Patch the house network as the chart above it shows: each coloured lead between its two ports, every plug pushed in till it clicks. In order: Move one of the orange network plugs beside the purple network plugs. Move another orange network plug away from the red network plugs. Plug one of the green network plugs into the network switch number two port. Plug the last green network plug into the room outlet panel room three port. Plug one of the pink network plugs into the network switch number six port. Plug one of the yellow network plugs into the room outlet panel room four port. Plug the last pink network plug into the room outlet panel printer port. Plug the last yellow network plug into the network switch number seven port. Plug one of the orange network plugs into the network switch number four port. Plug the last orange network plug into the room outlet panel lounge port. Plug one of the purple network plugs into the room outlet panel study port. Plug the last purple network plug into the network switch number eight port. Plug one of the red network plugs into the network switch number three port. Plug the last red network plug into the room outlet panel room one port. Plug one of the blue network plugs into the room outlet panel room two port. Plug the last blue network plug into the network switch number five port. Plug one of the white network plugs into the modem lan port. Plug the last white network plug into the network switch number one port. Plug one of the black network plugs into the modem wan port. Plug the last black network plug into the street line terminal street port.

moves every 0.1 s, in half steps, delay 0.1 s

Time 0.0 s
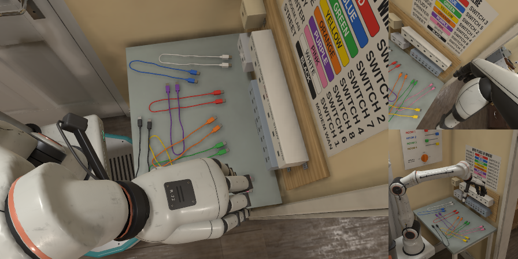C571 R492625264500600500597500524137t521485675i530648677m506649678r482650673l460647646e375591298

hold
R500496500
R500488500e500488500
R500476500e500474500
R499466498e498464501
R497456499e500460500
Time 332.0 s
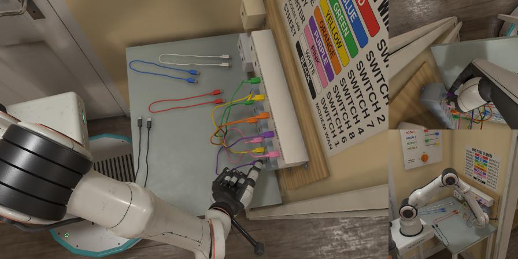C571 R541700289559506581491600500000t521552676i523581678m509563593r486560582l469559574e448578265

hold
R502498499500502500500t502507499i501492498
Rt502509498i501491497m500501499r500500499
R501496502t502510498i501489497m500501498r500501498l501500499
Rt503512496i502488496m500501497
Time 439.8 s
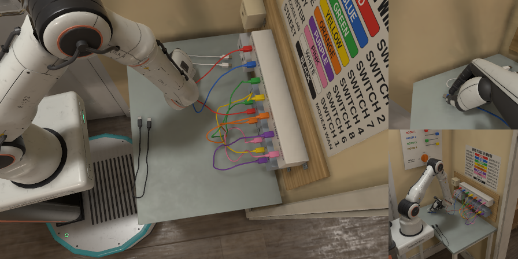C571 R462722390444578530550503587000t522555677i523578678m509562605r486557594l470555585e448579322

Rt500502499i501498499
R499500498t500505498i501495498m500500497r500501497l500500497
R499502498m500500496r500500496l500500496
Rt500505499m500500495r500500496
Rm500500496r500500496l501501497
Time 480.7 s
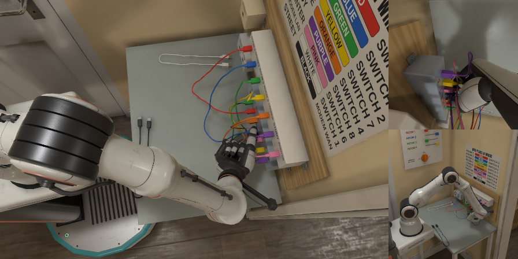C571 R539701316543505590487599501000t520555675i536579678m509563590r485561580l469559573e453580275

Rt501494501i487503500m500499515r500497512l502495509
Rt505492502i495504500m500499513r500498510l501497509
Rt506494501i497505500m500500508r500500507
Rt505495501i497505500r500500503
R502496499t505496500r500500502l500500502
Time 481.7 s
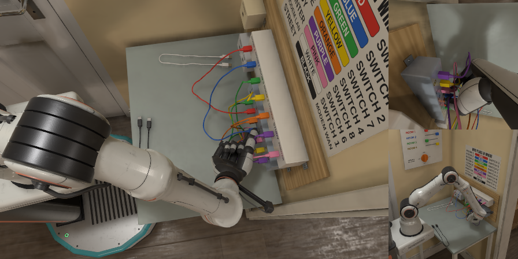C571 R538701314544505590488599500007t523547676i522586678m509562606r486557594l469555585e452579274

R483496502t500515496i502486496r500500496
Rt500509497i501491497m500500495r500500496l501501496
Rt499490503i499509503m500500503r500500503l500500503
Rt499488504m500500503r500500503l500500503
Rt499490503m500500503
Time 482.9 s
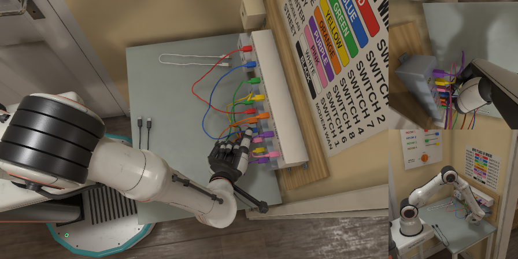C571 R534700315543503590492600501005t521548677i522585678m509562605r486557594l469555585e451578274

Ri501494500
R497498499t500504500i500494500
Rt500503500i501494500
Rt500503500i500499499
Rt500504499i501494498l501500499
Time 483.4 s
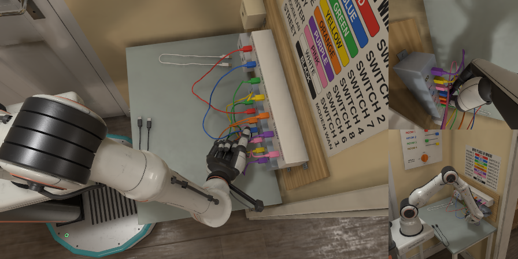C571 R534700315543501590494600502000t522554677i523579679m509562605r486557594l469555585e452578274

Rt500507498i501491497m500500498r500501498l501501498
R498498501m500500496r500501496l501501497
Rl500501497
Rm500500497r500500497l500500497
hold
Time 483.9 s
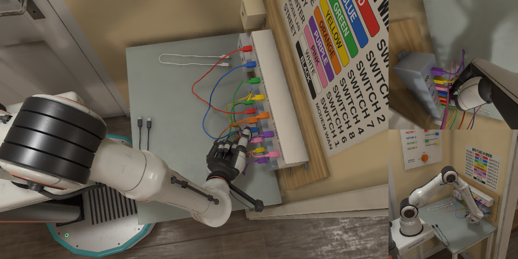C571 R534700315543501590494600502000t521555677i523576678m509562601r486558590l470556582e451578274

hold
R503496501
R507494501
R513494502499500498500
R517494502
R520494503
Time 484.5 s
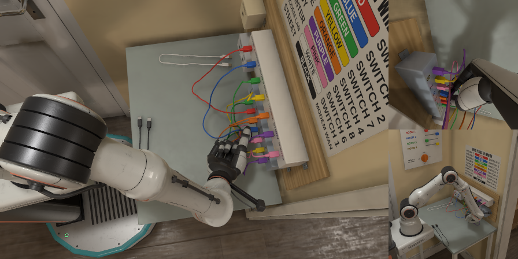C571 R535700315543501590494600501000t520555677i523577678m509562600r486557589l470556580e452578274

R522494504
hold
R518494504
hold
hold
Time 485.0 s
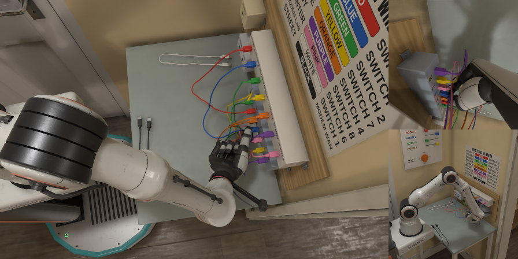C571 R536700315543502590494600501000t519556676i523578679m509562600r486557589l470556580e452579274

hold
hold
R515496506
hold
R516496505
R518494504
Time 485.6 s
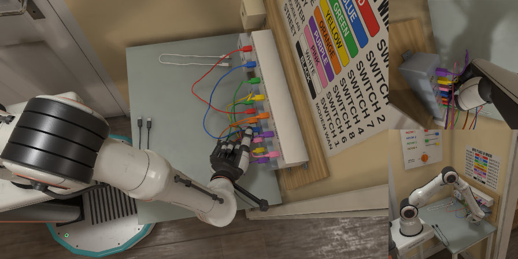C571 R536700315543502590494600501000t519556676i523578679m509562600r486557589l470556580e452579274

hold
hold
hold
R518494504
R519494501
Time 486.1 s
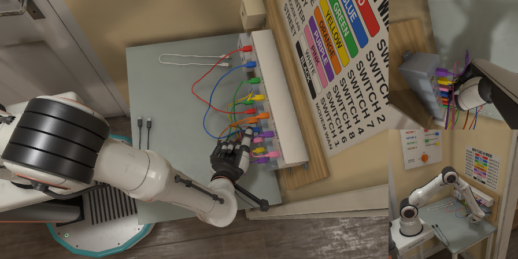C571 R536700315542502591494600501000t519556676i523578679m509562600r486557589l470556580e453580274

hold
R517494502
R505496502
R494496501m500500499r500501499
R494498501t503502499i501495498m500500501r500500501l500500501
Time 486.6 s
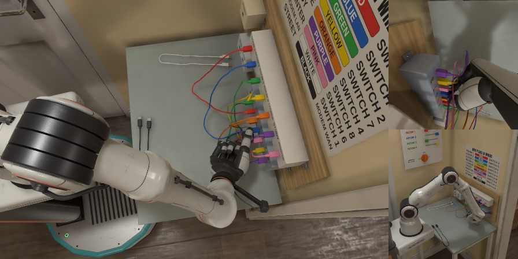C571 R536700315543502590494600501000t520556676i523578679m509562600r486557589l470556580e452579274

Rt502496500i500502499m500500503r500500503l500500502
Rt501493500i499507500m500499504
Rt501493500i499508500m500500503r500500503l500500503
Ri499507500m499500503r500500503
Ri500503500
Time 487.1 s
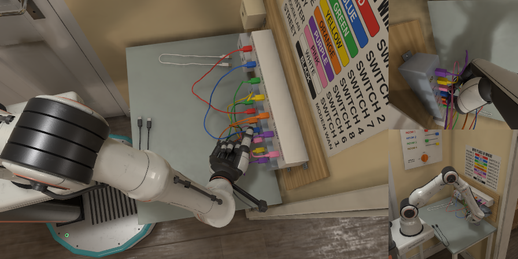C571 R536700315543501590495600501003t521549676i522584678m509561604r486557592l469556583e452579274

Ri500501500l501499501
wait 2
R493496490
R484494479
R468486467
R455474459
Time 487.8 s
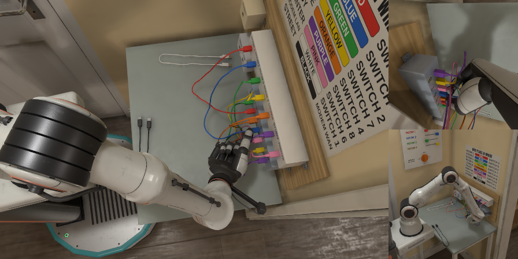C571 R535700313543501590495600501004t522548676i523585678m508562606r486557594l470555585e451578273

R439456463
R427444474
R419438485
R421440493
R437454498
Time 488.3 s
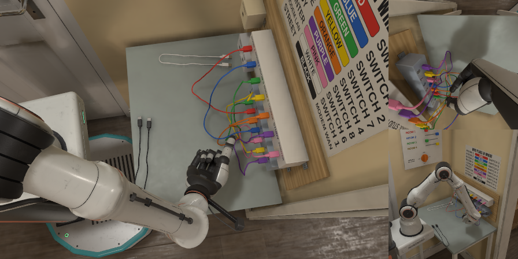C571 R518689304544502590495600501004t522548676i523585678m508562606r486557594l470555585e437566270

R460472501
R480486502
R492494502
R498498501
hold
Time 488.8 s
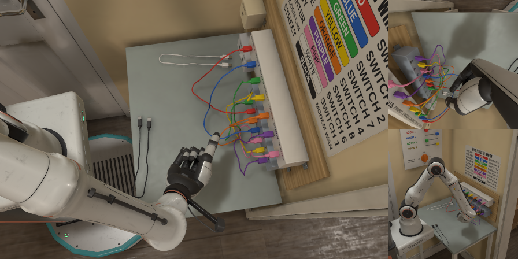C571 R508682304544502590495600501004t522548676i523585678m508562606r486557594l470555585e429559272

R502498499
R511492494500502500500
R520484487500508500500
R539472476500514500500
R556464469500518500500
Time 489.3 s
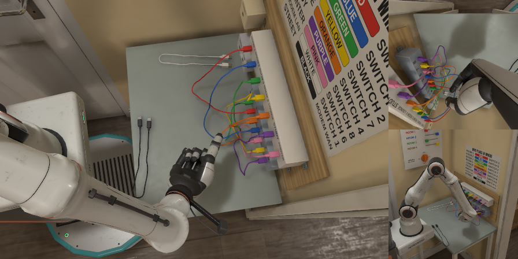C571 R511680303546501589495600501004t522548676i523585678m508562606r486557594l470555585e428559272

R566462471500520500500
R571462475500520500500
R569470492500516500500
R562482510500510500500
R539494517
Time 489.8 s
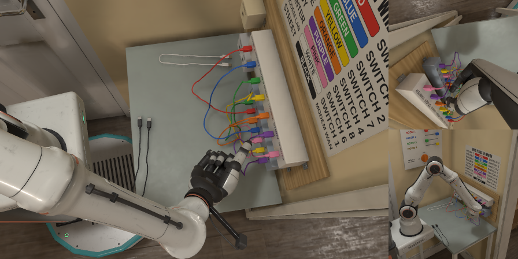C571 R529671296560502580495600502004t522548676i523585678m508562606r486557594l470555585e427558274

R521498514
R508498507
hold
hold
R498500505
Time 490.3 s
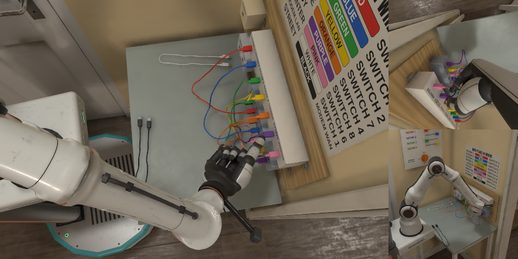C571 R536670298561501579494600502004t522548676i523585678m508562606r486557594l470555585e430559275

R499500510
R499500512499500498500
R499500512
R499500514
R498500513
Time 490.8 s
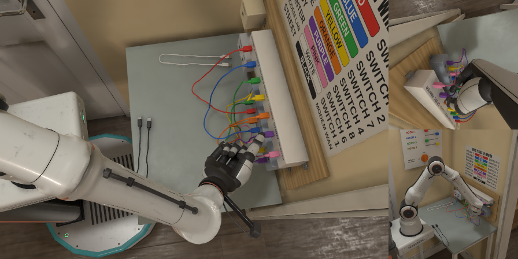C571 R536671301561501579495600502004t522548676i523585678m508562606r486557594l470555585e430559276

R499498507
hold
hold
Rt500502500i500498500
Rt500504500i500496500
hold
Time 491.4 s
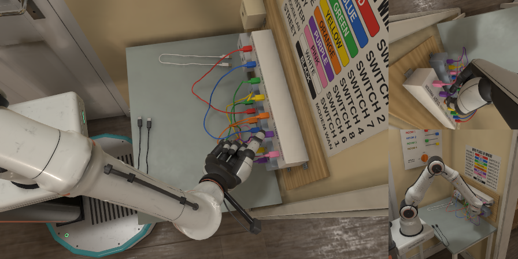C571 R536671302561501579495600502003t522549676i523584678m508562606r486557594l470555585e430559277

Rt499503500i500496500
Rt499503500i500496500
Rt500503500i501496500
Rt500503500i500495500
Rt500504500i500495500
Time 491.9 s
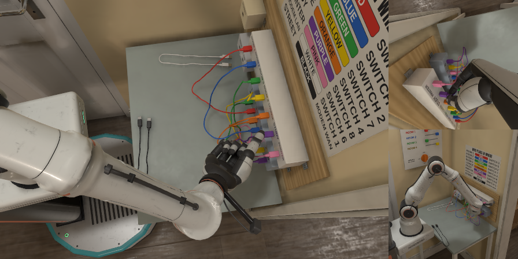C571 R536671302561501579495600502000t521554676i523579678m508561606r486557594l470555585e430559277

Rt500499500i500494500
Rt501504499i501494498r500500499
Rt502514496i503485495m501500496r500500496l500501497
Rt502519494i503482493m501499495l501500496
Rt501513496i502488496r500500496l501501496
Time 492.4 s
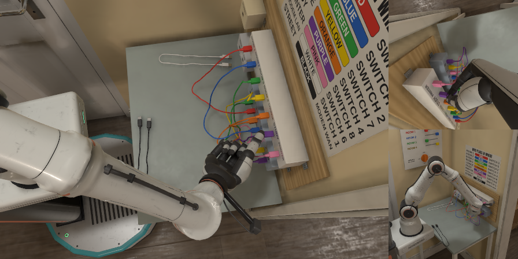C571 R536671302561501579495600502000t521555677i524576679m509562604r486557592l470556583e430559277

Rt501507498i501493498m500500495r500500496l500501496
Rm500501497r499501497l500501498
hold
hold
R502498499
R508496498
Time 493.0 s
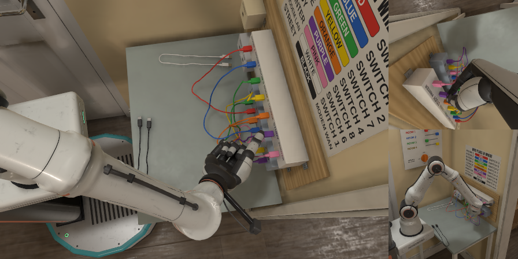C571 R536671302561501579495600502000t521555677i523576679m509562598r486558587l470557579e430559277

R511496499
R514496501500502500500
R515494503
R518494504
hold
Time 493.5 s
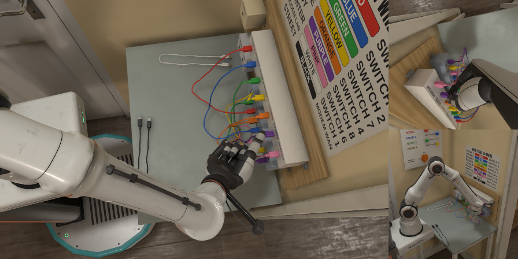C571 R538671302561502579494600502000t519556676i523576679m509562598r486558587l470557579e431560276

hold
hold
R503496501
R493498499m500500501r500500501l500500501
R494500501t502503499i500496498m500500502r500500502l500500502
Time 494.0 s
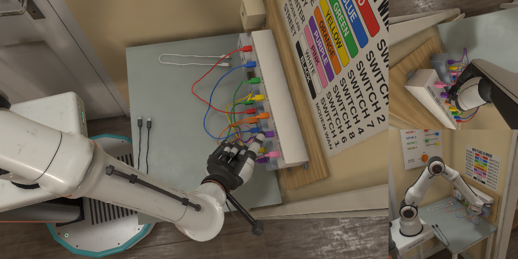C571 R537671302562502579495600502000t520555676i523576679m509562598r486558588l470557579e430559276

Rt501497500i499503499m500500505r500500503l500500502
Rt501493500i499509500m500500506r500499504l500500502
Rt501493500i499509500m500500503r500500503l500500502
Ri499507500m499500503r500500503l500500502
R497498499t500498500r500500502
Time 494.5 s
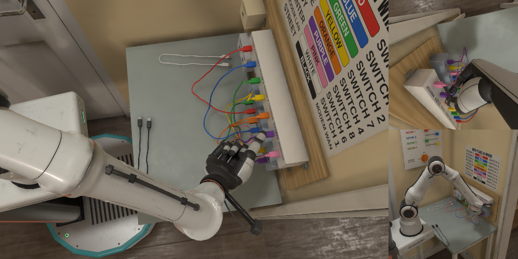C571 R537671302562501579495600502003t521549676i522584678m509562604r486557592l469557582e430559276

Ri500501500l501499501
Rl501499501
Rl501499501
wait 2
R485498485
R470498471
R450498466
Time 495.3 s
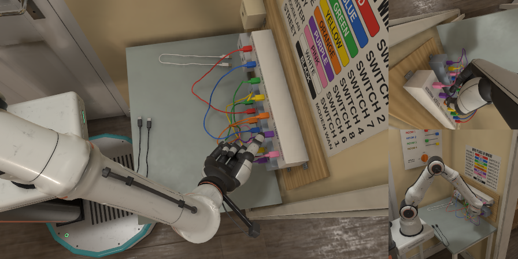C571 R535671299562502579495600502005t521548676i523585678m508562606r486557594l470555584e430559276

R435498476501500502500t500498500i499503500
R420498507508504507500
R414498542516510516500
R423500580527516533500
R439502610536520546500i500501500
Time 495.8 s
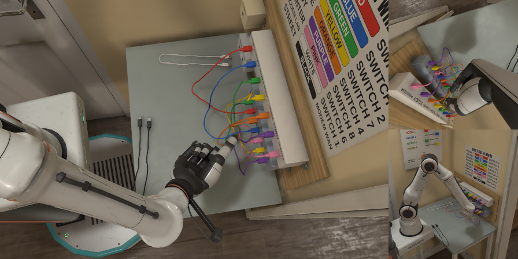C571 R516671301566501575486598511007t521546676i522586678m508562606r486557594l470555584e420554277

R447506624539524554500
R450508625538522557500
R449508623538522557500
R451510624537522555500
R456514624533522553500m500500499
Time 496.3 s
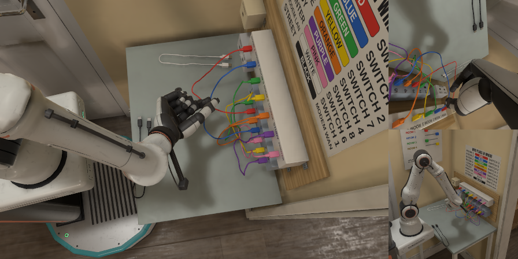C571 R503673334580514559450570551007t521546676i522586678m508562606r486557594l470555584e414550288

R464518622533522548500
R471522623530524543500
R479528616526524536500i500501500
R485536611523526533500
R494544601518528529500
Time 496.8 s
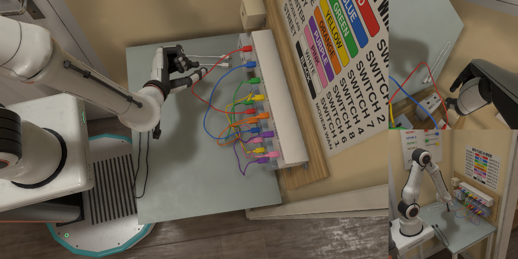C571 R496681366583534543447530579008t521546676i522586678m508562606r486557594l470555584e417551300

R503554594514534526500
R517562586512542526500
R539566577511548524500
R561570570511554524500
R573574556510552522500m499500500
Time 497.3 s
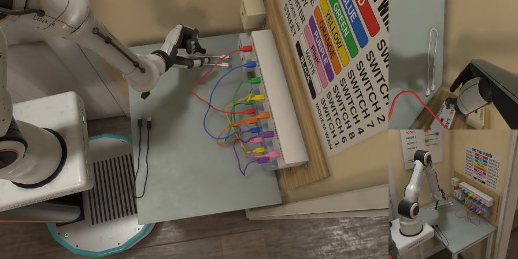C571 R503698388584552513479510597008t521546676i523587678m508562606r486557594l470555584e426561322

R571572543510544519500
R559570529509530513500
R537560514505514504500i500501500
R522544502503504501500
R511524499
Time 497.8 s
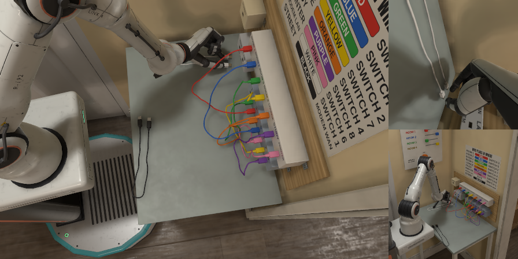C571 R519718396577563492508503600008t521546676i523587678m508562606r486557594l470555584e436578338

R504510498i500501500
Rm499499500
hold
Ri500501500
Ri501501500m499500499
Ri501501501
hold
R501498497i501501501
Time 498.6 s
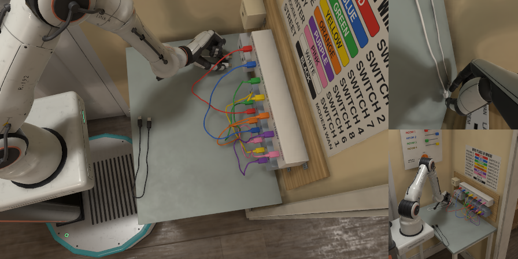C571 R520720396578563493507503600008t521546676i525587678m507562606r486557594l470555584e439581339

Ri500501500
Rm499500500
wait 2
Rt500504500i501496500
hold
Rt500504500m499500500
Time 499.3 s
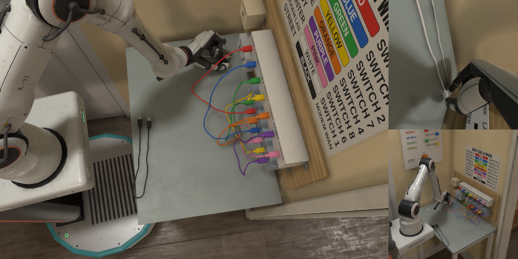C571 R520720396578563493507503600005t521548676i526585678m506562606r486557594l470555584e439581339

Rt500504500i501496500
Rt500504500
Rt500504500i501496500
Rt500504500i500496500
Rt500504500i500496500
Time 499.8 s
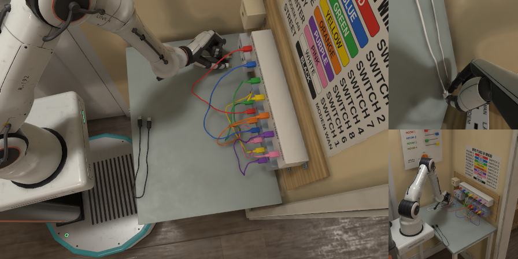C571 R520720396578563493507503600000t521554676i527580678m505562606r486557594l470555584e439581339

Rt500504500i500496500
Rt500504500i500496500
Rt500502499i500497499m501500499
Rt501511497i501489496m502500496r500501497l500501498
Rt502520493i503480492m502499495r500500496l501501496
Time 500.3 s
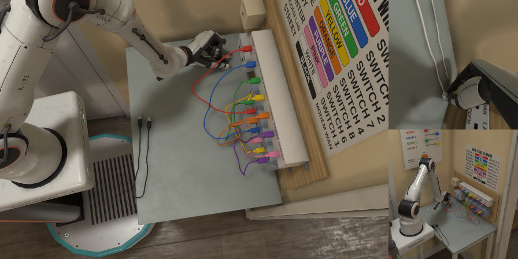C571 R520720396578563493507503600000t522558676i527575678m505562605r486557594l470555584e439581339

Rt501513496i501487495m502500495r500500496
Rt500503499i497496499m501500496r500500496l501501496
Rt500499500i493501500m501500496r500500496l501501497
Rm501500496r500501496l500501497
Rt502499499i500500499m501500498r500500498
